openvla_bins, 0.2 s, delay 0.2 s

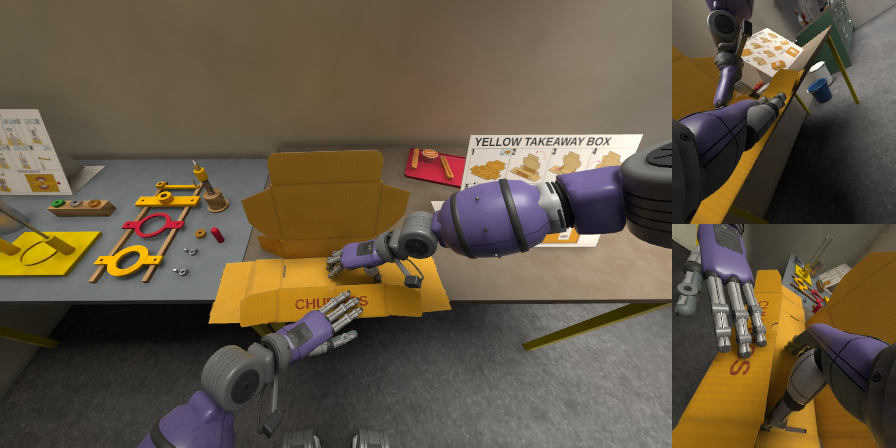R 45 136 573, -3 63 78, -98 -16 9, 96, tips 14 -14 121, 21 106 124, 4 107 125, -13 107 121. L -22 258 509, 22 46 86, -75 64 -15, 29, tips 55 -104 74, 26 -143 97, 4 -152 104, -19 -147 94. Base. Head -1 50. Camera 1320, 0 -65 -76

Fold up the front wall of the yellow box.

128 128 128 128 128 128 240 128 128 128 128 128 128 128 127 128 128 128 128 128 128 128 128 128 128 74 128 128 128 128 128 128 128 127 128 129 128 129 128 128 128 128 128
